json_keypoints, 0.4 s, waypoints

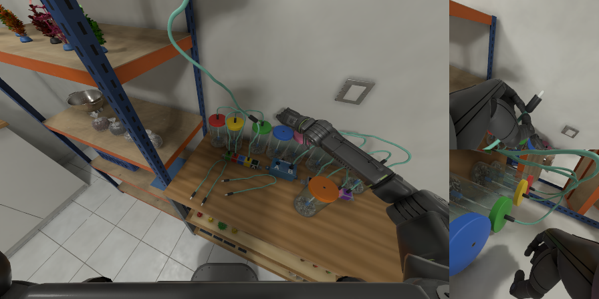R 685 -285 264, 87 -35 -35, 39 92 5, 16, tips 14 19 90, 14 59 92, 6 37 62, -8 34 55, -17 33 50. L 436 -43 798, 21 -79 -58, -97 -26 0, 0, tips 15 -30 90, 16 -44 92, 6 -38 53, -8 -36 47, -18 -36 43. Base. Head 0 49. Camera 132 -2 672, 66 0 -75, 0 -100 0
{"right": {"points": [580.6, -242.7, 305.8, 677.8, -301.1, 262.7, 691.8, -268.0, 264.5], "thumb": [14.0, 19.4, 90.3], "index": [14.1, 59.2, 91.7], "middle": [5.6, 36.8, 62.1], "ring": [-8.0, 33.9, 55.3], "little": [-17.5, 33.2, 49.6]}, "left": {"points": [410.5, 52.0, 867.4, 426.1, -45.1, 798.0, 445.4, -39.9, 797.9], "thumb": [15.0, -30.2, 90.0], "index": [15.8, -43.9, 91.8], "middle": [5.6, -38.4, 52.8], "ring": [-8.2, -36.4, 47.1], "little": [-18.2, -35.7, 42.9]}, "base": [0.0, 0.0, 0.000], "head": [-0.001, 0.849]}

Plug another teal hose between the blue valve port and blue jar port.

{"right": {"points": [581.2, -242.7, 306.3, 678.2, -301.4, 262.9, 692.3, -268.3, 264.7], "thumb": [13.9, 18.1, 90.2], "index": [14.3, 60.4, 91.8], "middle": [5.6, 36.8, 62.2], "ring": [-8.1, 34.0, 54.9], "little": [-18.1, 33.3, 48.6]}, "left": {"points": [408.8, 51.6, 877.5, 424.8, -45.7, 808.4, 444.3, -40.4, 808.4], "thumb": [19.0, -53.9, 73.2], "index": [21.9, -21.8, 72.0], "little": [-18.0, -35.4, 42.2]}, "base": [-0.1, -0.2, 0.000], "head": [0.001, 0.848]}
